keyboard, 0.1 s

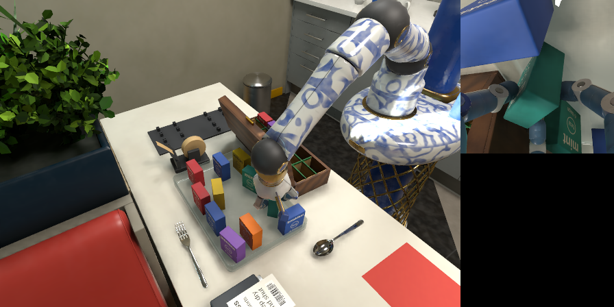R 94 607 518, 13 91 39, -95 0 32, 42, tips 0 -29 146, 25 14 145, -25 15 146. Base. Camera 674, -3 66 75, 100 4 0

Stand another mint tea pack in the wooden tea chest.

> a1 r1 thumb 0 -1 0 middle 2 -1 0
